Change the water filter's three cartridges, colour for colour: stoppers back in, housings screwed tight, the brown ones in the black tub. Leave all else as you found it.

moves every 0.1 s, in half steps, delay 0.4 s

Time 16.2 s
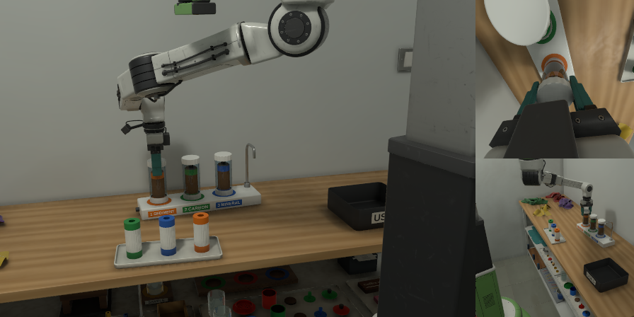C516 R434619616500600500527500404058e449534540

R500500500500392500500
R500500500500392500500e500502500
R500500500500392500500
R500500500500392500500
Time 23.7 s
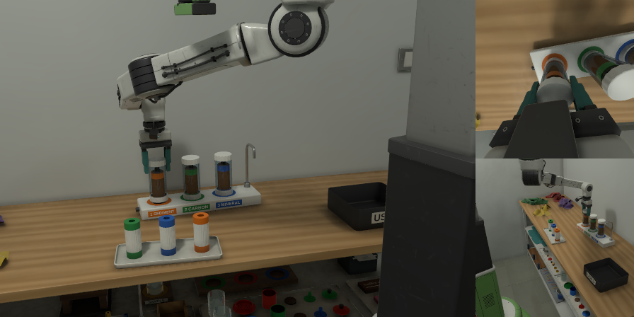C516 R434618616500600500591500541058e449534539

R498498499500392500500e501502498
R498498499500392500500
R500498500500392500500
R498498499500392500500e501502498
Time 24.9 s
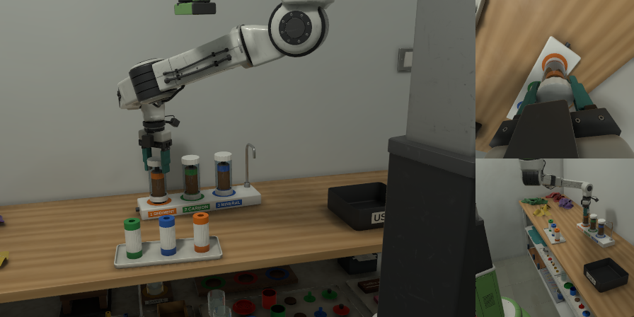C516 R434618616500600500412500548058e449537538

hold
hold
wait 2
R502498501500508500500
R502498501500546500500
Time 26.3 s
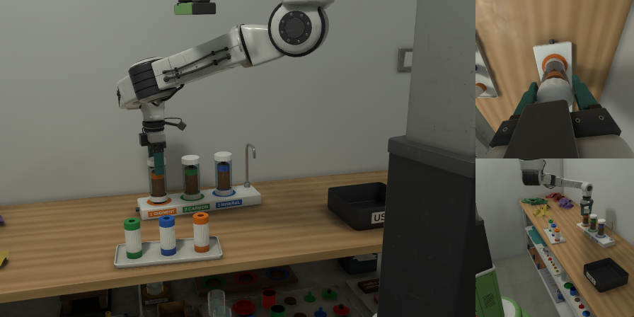C516 R434618616500600500472500596067e449536539

R500498500500610500500
R501500498500612500500
R501498498500612500500e498494499
R500498500500612500500
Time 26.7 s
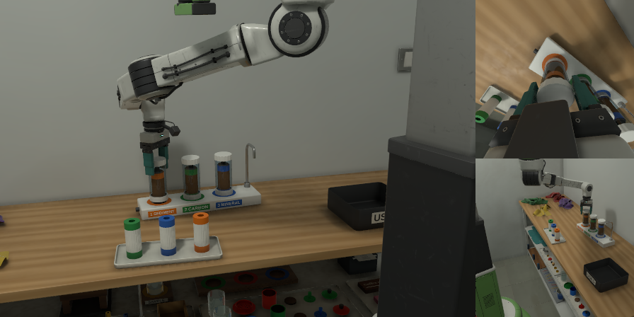C516 R434618616500600500552500586067e449535539

R500498500500612500500e499492504
R500500500500612500500
R500500500500612500500
R500500500500612500500e499496502
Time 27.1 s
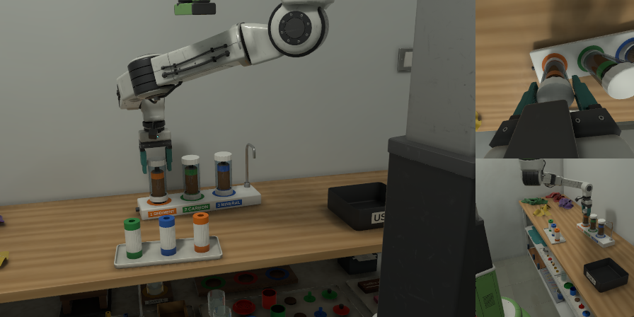C516 R434618616500600500598500521067e448534539

R502498501500612500500
R500498500500612500500
R500500500500612500500e499494502
R500500500500612500500
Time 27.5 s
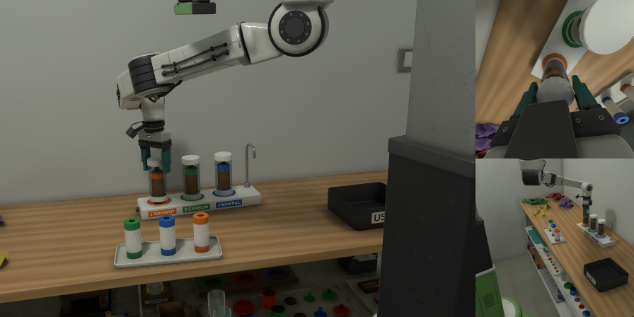C516 R434618616500600500582500442067e449533539

R500498500500604500500
R501500498500566500500
hold
hold
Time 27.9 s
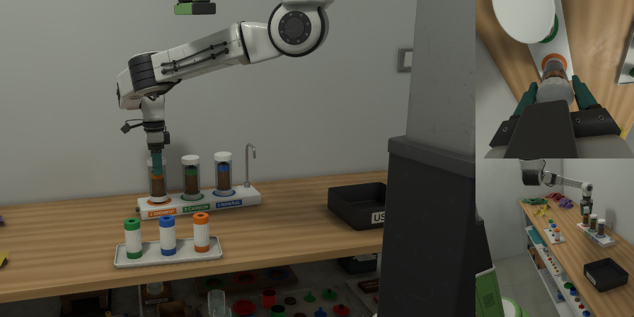C516 R434618616500600500513500401067e448533540

hold
R500498500500500500460
R500498500500500500460
R500498500500500500460
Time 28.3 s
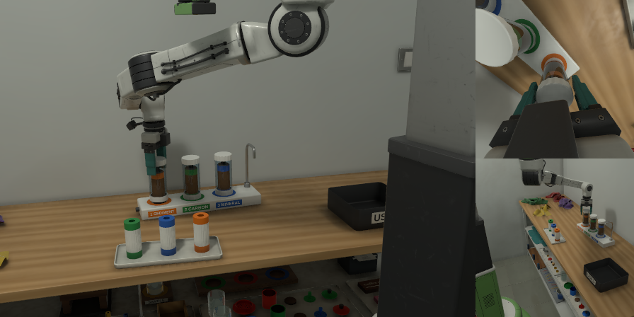C516 R434618616500600500474500404067e448533540

R500500500500500500460
R500500500500500500490
R500500500500500500490
R500500500500476500490e499494502
R501498498500434500500
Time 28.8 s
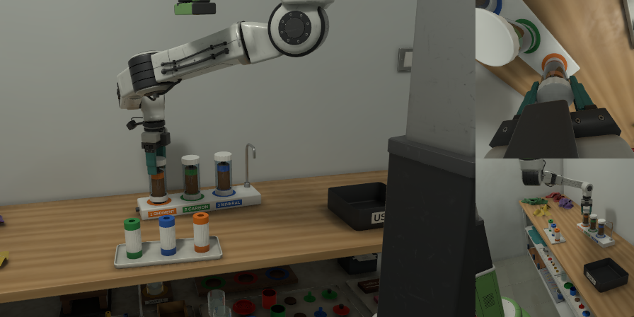C516 R434618616500600500473500404058e448532540

R501498498500404500500
R500498500500394500500e500502500
R500498500500392500500
R500496500500392500500
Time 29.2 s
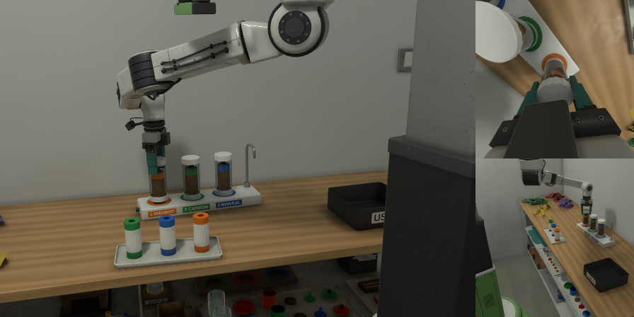C516 R434618616500600500486500401058e448532540

R500496500500392500500e499498496
R500496500500392500500
R500496500500392500500
R500496500500392500500e500500500
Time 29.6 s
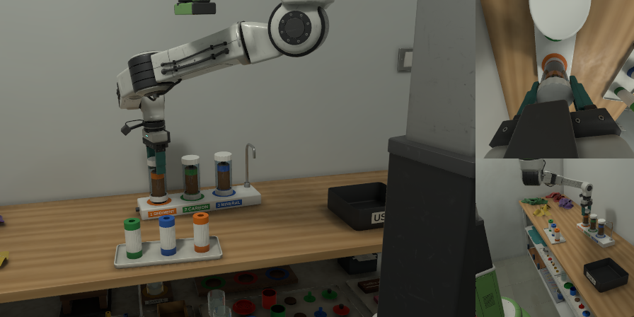C516 R434618616500600500551500414058e448533540

R500494500500392500500
R500494500500392500500
R500494500500392500500e499500498
R500494500500392500500
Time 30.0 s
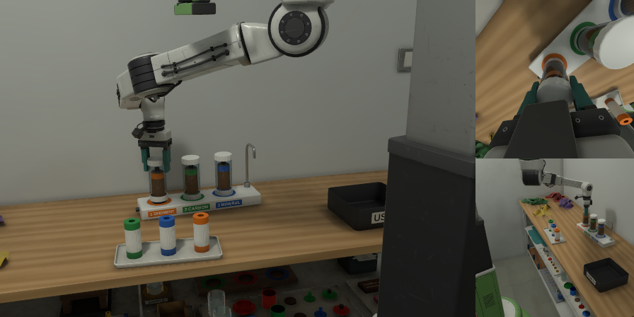C516 R434618616500600500599500486058e448533539

R498492499500392500500
R498492499500392500500e499500502
R498492499500392500500e499498504
R498492499500392500500e499500502
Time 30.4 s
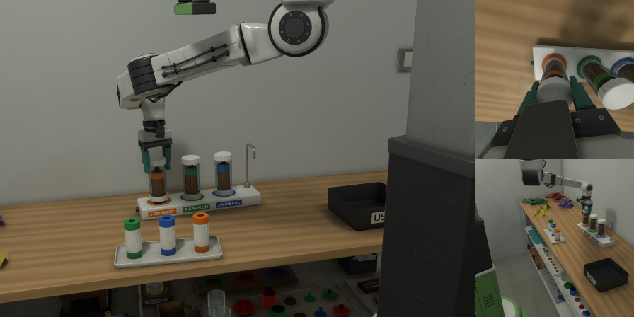C516 R434618616500600500579500561058e448534539

R498492499500392500500
R498492499500392500500e500500500
R498492499500392500500e499496498
R498492499500392500500e499498498
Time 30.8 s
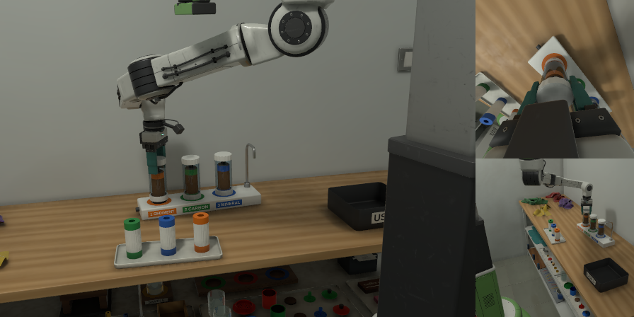C516 R434618616500600500512500599058e449535539

R498492499500392500500e501502498
R499492498500392500500e501504498
R499492498500416500500e499502498
R499492498500458500500
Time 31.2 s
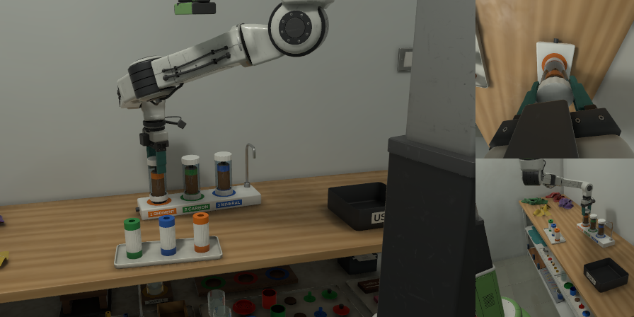C516 R434618616500600500438500578058e449535538

R502498501
hold
hold
hold
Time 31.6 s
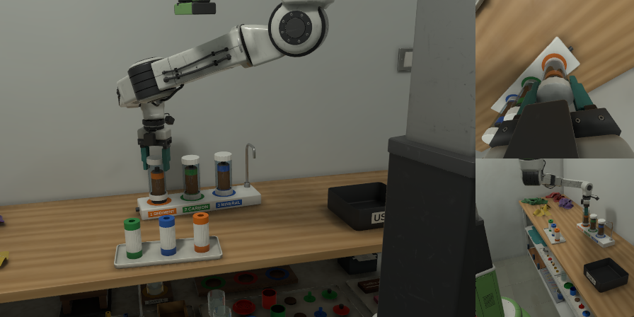C516 R434617616500600500403500523058e449536538

R500486500500506500500
R500470500500512500500
R501442498500520500500
R501420498500528500500
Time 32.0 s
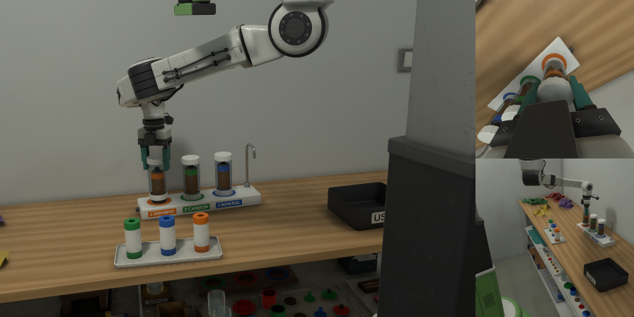C516 R434617616500600500402500522058e449536538

R500402500501532498500e482444491
R500398500499534498500
R496414493500534500500
R491438481500534500500
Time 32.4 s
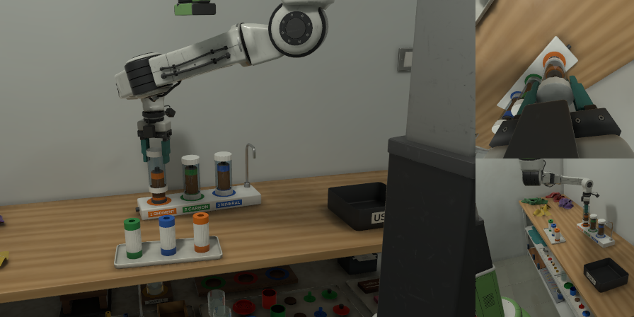C516 R434608616499600500405499532058e447533537

R479470456500532500500
R469496435500532500500e484496441
R460520415500534500500e485504425
R456534410500534500500e489514424
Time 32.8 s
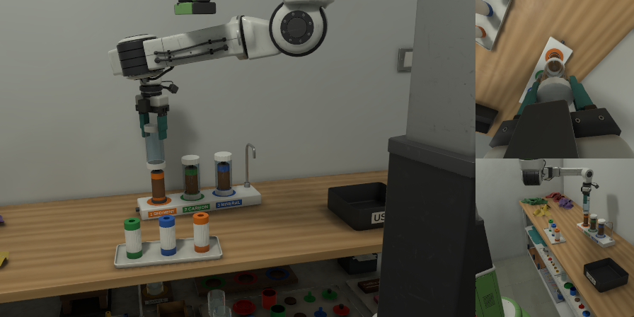C516 R433589615500600500416500555058e444522534

R460556417498534499500e498526430
R466574432498534499500e504534445
R475592449500534500500e508544467
R482602463500532500500e511550483
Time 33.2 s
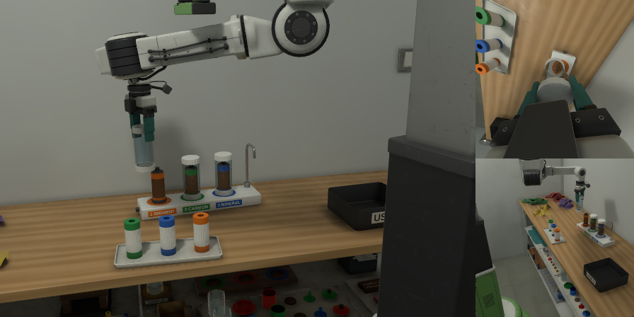C516 R426590601500600500433499574058e441521522

R491604481500534500500e515552500
R495600490500534500500e517552511
R499582496500532500500e516544515
R500560500501530502500e511530512
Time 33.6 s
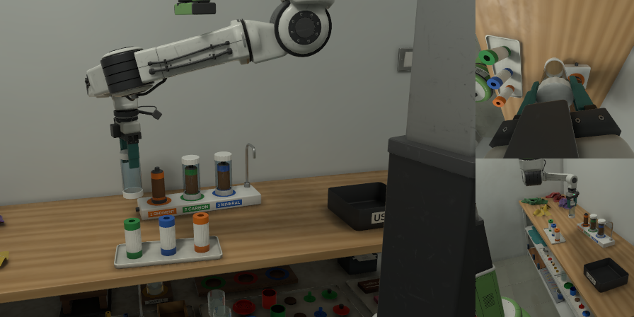C516 R420607587500600500453500588058e441528510

R500536500501522502500e506516508
R500518500500514500500
R500504500
hold
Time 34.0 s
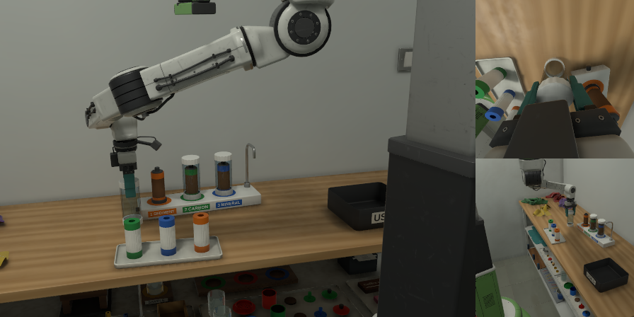C516 R419627585501600500476500597058e445539512

hold
hold
R500502500500500500510
R500502500500500500509
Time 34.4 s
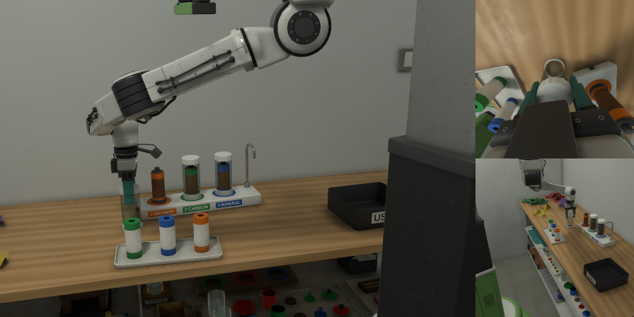C516 R418630585500600500485500599058e445541513

hold
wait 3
R502492501
R502482501
R500462500
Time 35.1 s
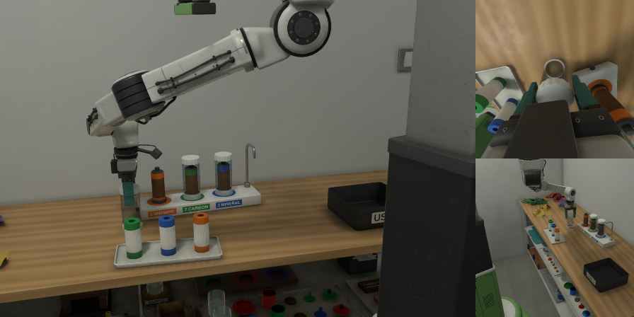C516 R418630585500600500485500599067e445541513

R498440499
R503430503
R509432513e486458498
R517444534
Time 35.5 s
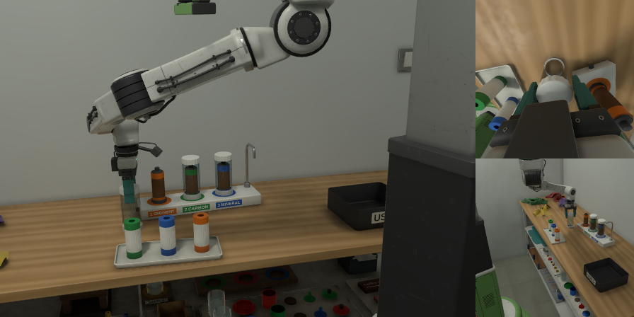C516 R419628585500600500485500599067e445541513

R529460558
R539478580
R544492590
R545500588
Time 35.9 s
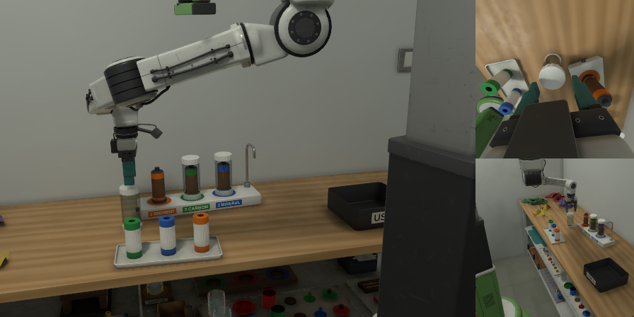C516 R420614587500600500485500599067e443533510

R541502579e518500574
R532500562e516496559
R519498541
R510500522
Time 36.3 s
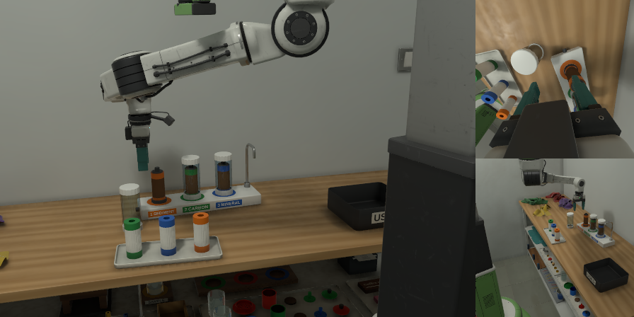C516 R428610604500600500485500599067e443531523

hold
hold
hold
hold
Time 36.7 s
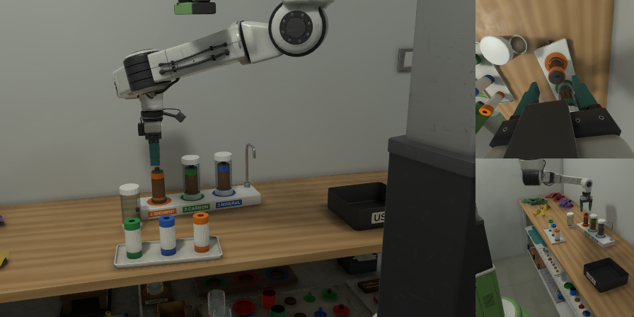C516 R434610616500600500485500599067e447531536

hold
R500512500500500500487
R502530501
R502554501
R500570500
R500562500
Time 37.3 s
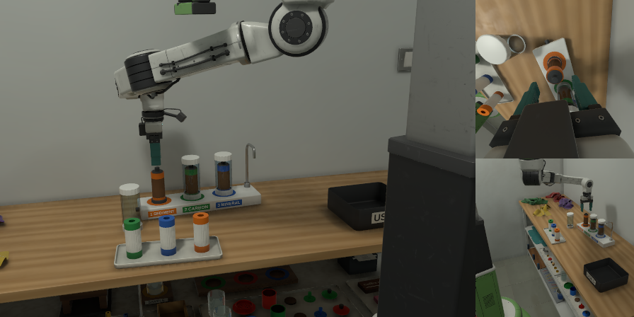C516 R434610616500600500485500599067e447531537

R500540500
R500518500
hold
hold
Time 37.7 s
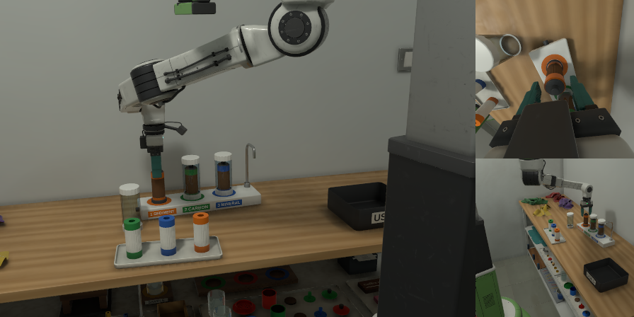C516 R434623616500600500485500599056e450537539

hold
hold
R501500498500500500460
R501500498500500500460
R500500500500500500460
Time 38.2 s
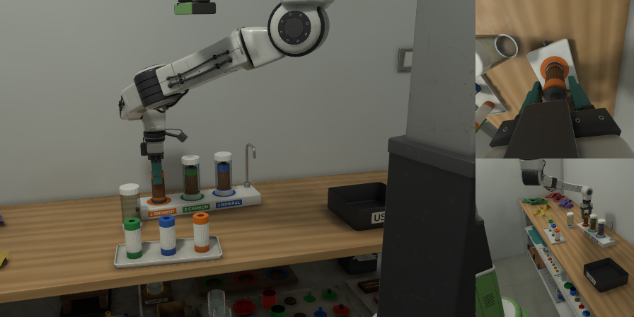C516 R434626616500600500485500599054e452541540

hold
R502498501500500500460
R502498501500500500490
R500496500500500500490
R500486500500500500490e494486498
R500470500
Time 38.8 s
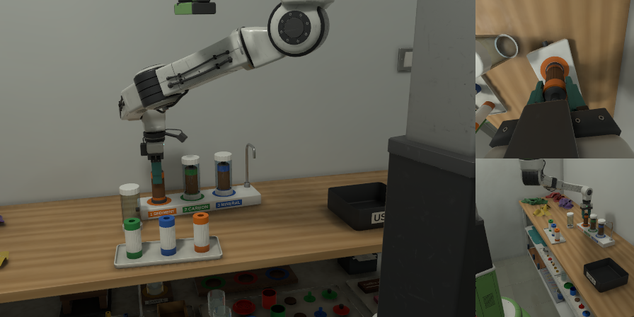C516 R434626616500600500485500599042e452541540

R500444500
R504420499500502500500
R509400498500506500500e475446478
R518394497501510498500e476442482
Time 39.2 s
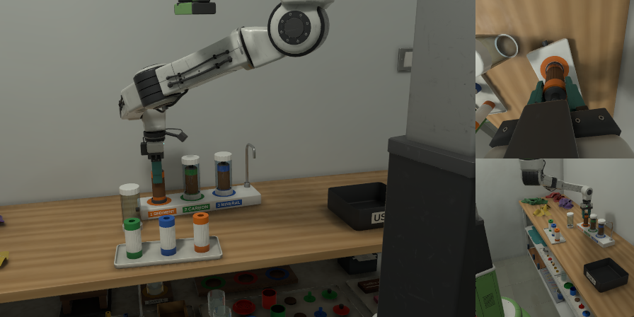C516 R434625616500600500485500599041e451540540

R533394495498514499500e480444482
R550400494498516499500e484446483
R569414493500518500500
R582426491501518498500
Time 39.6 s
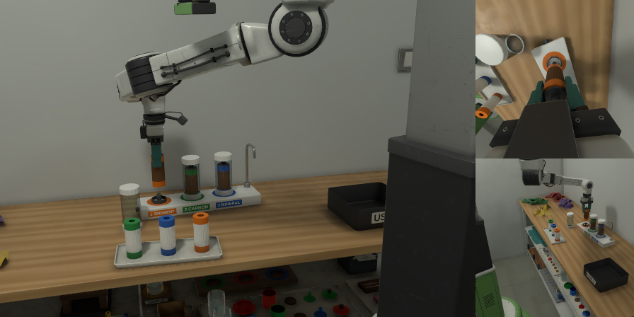C516 R435610617499600500487500599041e447531537

R595446488498518499500
R603462489498518499500e500478508
R610478489500518500500e502488513
R612490489501518498500e505496518
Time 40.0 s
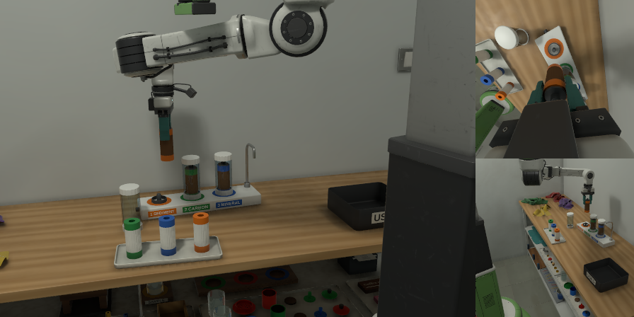C516 R443591615500600500496500600041e443520533

R614502490501518498500e510502530
R612508489498518499500
R612514487498518499500
R610520489501518498500
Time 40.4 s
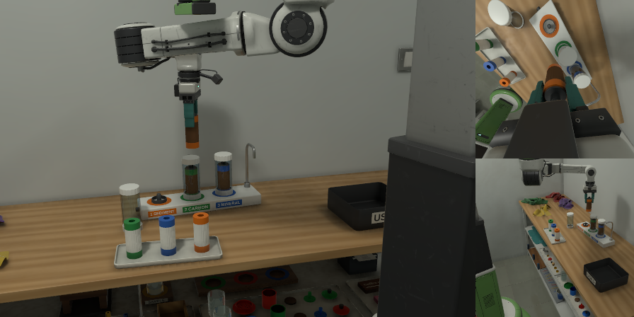C516 R466580613499600500512500599041e443516534

R610524489501518498500
R608526488500518500500e531518557
R608530488500518500500e538516563
R606534487500518500500e542524562
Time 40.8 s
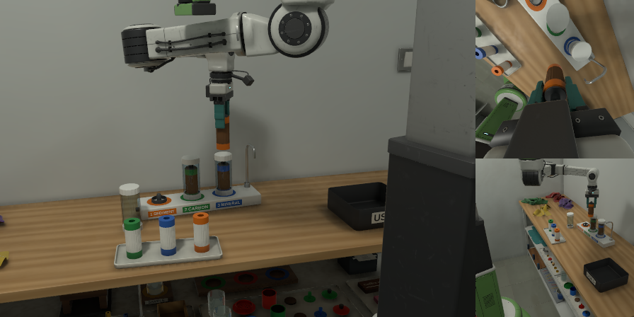C516 R490582610500600500525500597041e446517541

R605536489500518500500e548528564
R605536489500518500500e552530563
R605536489501518498500e560530564
R606536487501518498500e564530560
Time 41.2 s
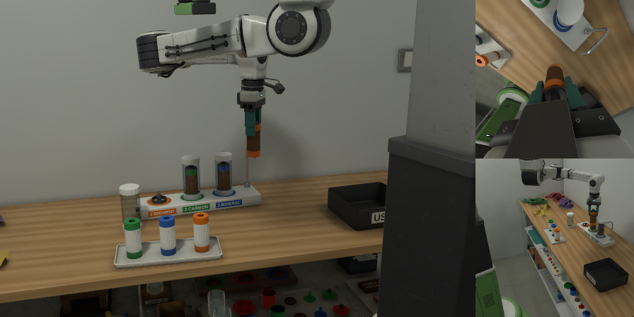C516 R513588608500600500538500593041e452522553

R606536487500518500500e572530561
R606536487500518500500e579530559
R605536489500518500500e582530553
R605536489500516500500e585526550
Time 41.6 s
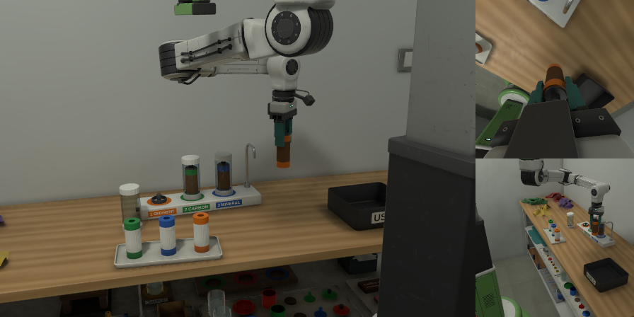C516 R536596606500600500550500587041e464528567

R605536489501516498500
R605536489501518498500
R603536489500518500500
R603536489500518500500e600520529
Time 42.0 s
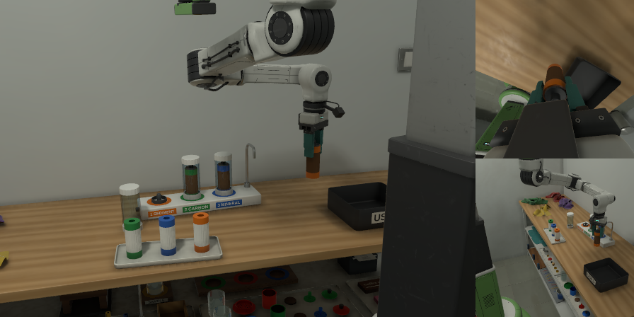C516 R559604603500600500561500579041e480534580

R605536489501518498500e601516524
R606536487501518498500e604518516
R603536489500516500500e602520507
R595536488502514501500e596518501
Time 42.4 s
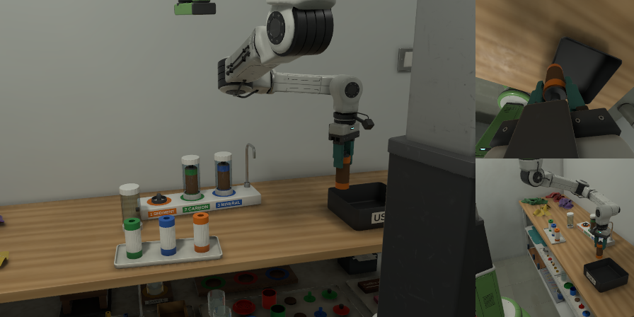C516 R578611601500600500569500572041e501541588

R571540492502510499500e573518494
R543546496e547522489
R519550499501502498500e525526486
R507550498e514524487
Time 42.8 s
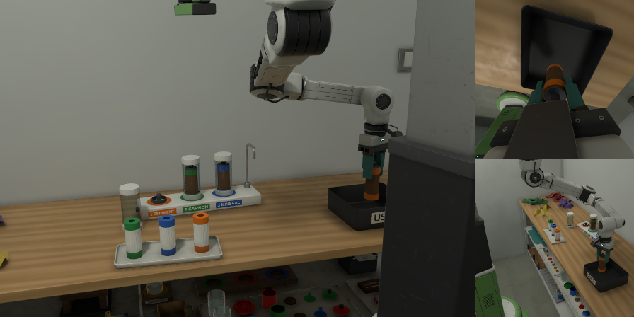C516 R604620598500600499579501561041e523545592

R500536500
R498518499
R499506502
hold
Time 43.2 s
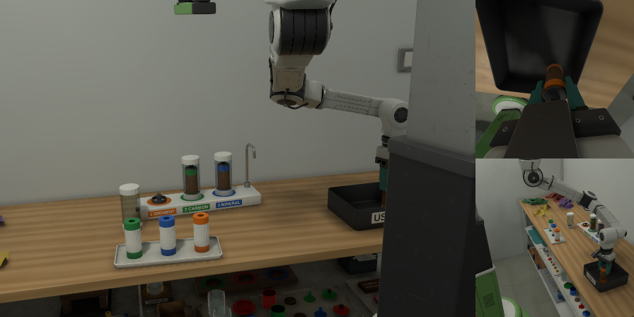C516 R614630597500600500582500557041e535549590

R500500500
hold
R498500499500500500510
hold
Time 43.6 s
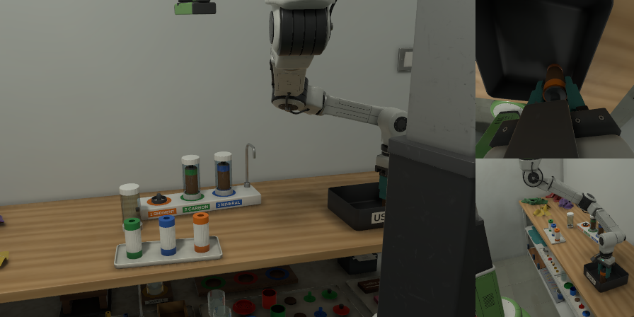C516 R615635597500600500582500557041e536552589

R501500498
hold
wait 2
R500498500
R500492500
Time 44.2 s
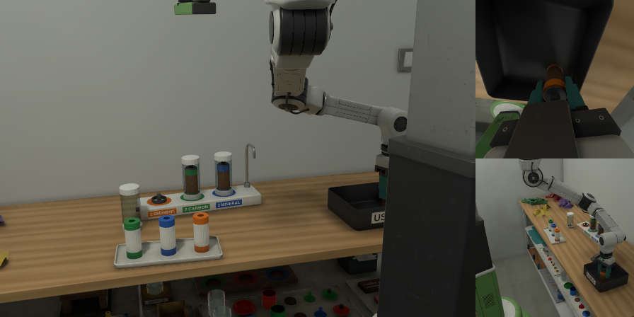C516 R614635597500600500582500557042e536552589

R500482500
R500468500
R500458500
R500464500
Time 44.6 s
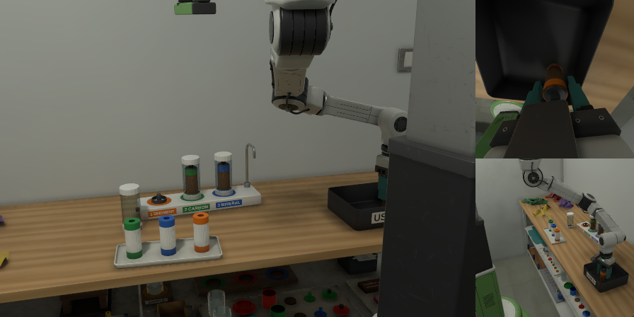C516 R615635597500600500582500557051e536552589

R500476500
R500488500
hold
hold
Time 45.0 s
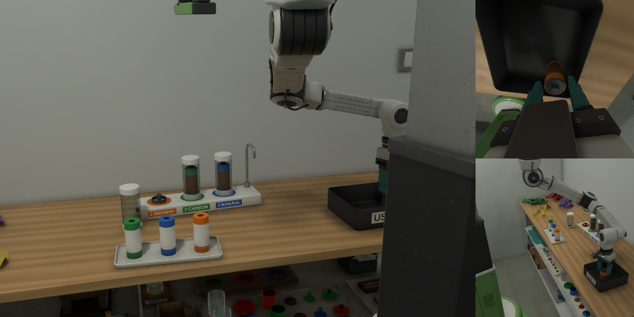C516 R615628597500600500582500557051e535549590

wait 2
R500500500500500500460
R500500500500500500460
R500498500500500500460
Re501492504
R500498500500500500460
R498500499500500500463
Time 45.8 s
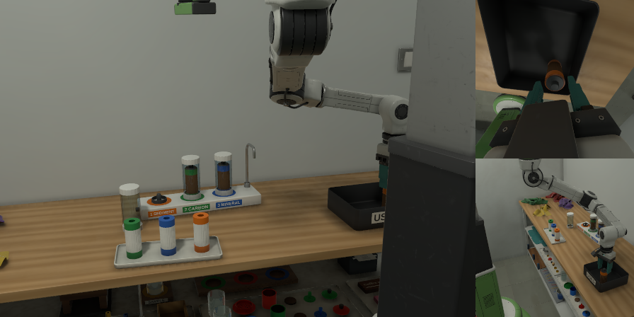C516 R615626597500600500582500557051e534548590

hold
hold
hold
hold
